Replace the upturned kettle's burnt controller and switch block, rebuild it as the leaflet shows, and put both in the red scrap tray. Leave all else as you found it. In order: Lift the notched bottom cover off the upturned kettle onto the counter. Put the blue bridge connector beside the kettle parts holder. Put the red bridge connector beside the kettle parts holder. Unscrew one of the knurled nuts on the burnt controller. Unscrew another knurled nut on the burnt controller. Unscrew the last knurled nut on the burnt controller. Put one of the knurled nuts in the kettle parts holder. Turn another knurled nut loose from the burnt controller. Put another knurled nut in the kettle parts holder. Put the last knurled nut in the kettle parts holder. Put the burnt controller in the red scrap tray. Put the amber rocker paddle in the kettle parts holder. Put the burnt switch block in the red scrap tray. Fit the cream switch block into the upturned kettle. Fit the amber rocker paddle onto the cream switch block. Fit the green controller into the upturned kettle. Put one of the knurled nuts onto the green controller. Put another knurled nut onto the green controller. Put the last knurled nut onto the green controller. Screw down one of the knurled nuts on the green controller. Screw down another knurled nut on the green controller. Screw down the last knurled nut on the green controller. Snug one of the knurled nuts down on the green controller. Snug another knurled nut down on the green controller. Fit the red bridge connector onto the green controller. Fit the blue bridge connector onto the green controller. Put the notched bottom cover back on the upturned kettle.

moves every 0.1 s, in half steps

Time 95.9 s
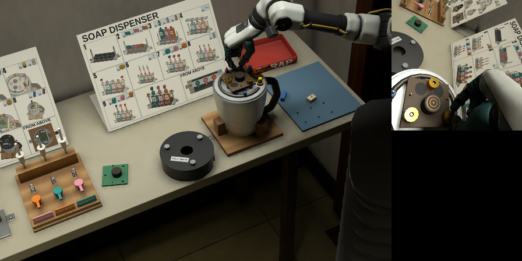C544 R503784606501600500400501502004t512535621i517564626m506544570r490541564l479539558e603756595

R501486496i499505500m500499504r500500502l500500502
Rt501497501i499500500m500499503
R497496503t499503500r500500501
hold
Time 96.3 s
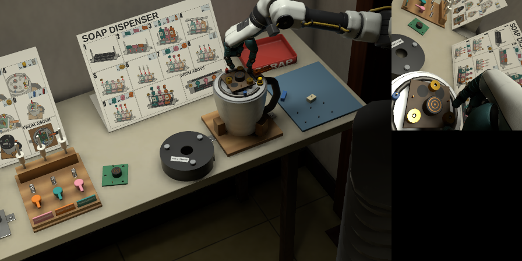C544 R503782605501600500400501501017t515524624i515569626m506543574r490541566l479539560e603755596

Rt500503500
hold
hold
hold
